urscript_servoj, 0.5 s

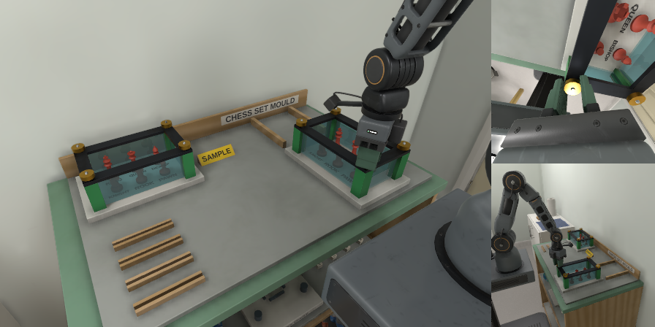R joints 14 14 142 0 25 -40, 334 -68 124, 0 0 -100, 45 -89 0, 25. Torso joints 523. Base. Camera 11 418 495, 70 -41 -58, -52 -85 -1
servoj([0.2387, 0.2395, 2.4706, -0.0060, 0.4325, -0.7026])
rq_move(187)
set_torso([0.523])
set_base([0.000, 0.000, 0.0000])

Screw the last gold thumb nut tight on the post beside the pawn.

servoj([0.2379, 0.2438, 2.4639, -0.0001, 0.4272, 0.4093])
rq_move(197)
set_base([0.000, 0.000, -0.0001])
